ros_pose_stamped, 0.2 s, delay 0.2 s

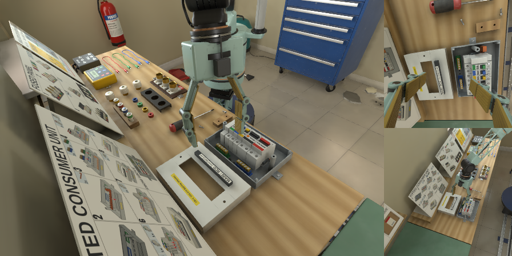R 891 307 129, 22 12 -97, -72 69 -7, 126. Base. Camera 1275 465 534, -63 -39 -67, -44 89 -10
pose: {position: {x: 0.8915, y: 0.3069, z: 0.1289}, orientation: {x: -0.395, y: 0.910, z: 0.014, w: 0.126}}
gripper: {position: 0.1265}
base: {forward: 0.0000, left: 0.0000, turn_left: 0.000}

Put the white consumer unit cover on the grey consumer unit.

pose: {position: {x: 0.9229, y: 0.3084, z: 0.1266}, orientation: {x: -0.700, y: 0.701, z: -0.093, w: 0.100}}
gripper: {position: 0.1429}
